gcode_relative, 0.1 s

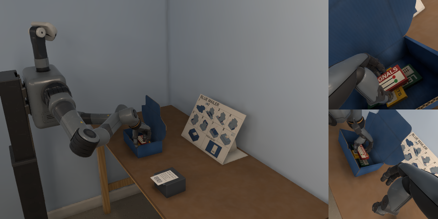R 453 -211 962, -1 -2 -100, 88 47 -1, 59, tips 17 9 124, 27 85 125, 6 84 124, -13 40 67. L 557 27 850, 2 -8 -100, -100 4 -2, 49, tips 16 -14 123, 26 -79 125, 6 -79 125, -14 -43 56. Base. Camera -122 -1599 1759, 42 82 -38, 89 -46 -2

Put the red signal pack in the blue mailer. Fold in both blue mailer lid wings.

T2 G91 G1 X0.0 Y0.0 Z0.0 A0.0 B0.0 C0.0 S56.5
T2 M100 (thumb) 0.0 4.1 -0.1
T2 M100 (index) 1.0 -2.4 0.0
T2 M100 (middle) 0.0 -5.0 0.0
T2 M100 (ring) -0.2 0.6 1.3
